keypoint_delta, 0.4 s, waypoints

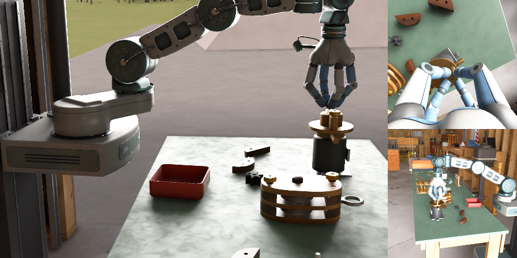R 340 281 1305, 0 100 0, 99 0 11, 17, tips 0 -18 154, 18 0 155, 0 18 155, -18 0 155. Base. Camera 449, 0 26 97, 100 0 0

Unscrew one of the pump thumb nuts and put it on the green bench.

R501499501526500485474500516t500526482i458500464m500457463r541500465 B500500500
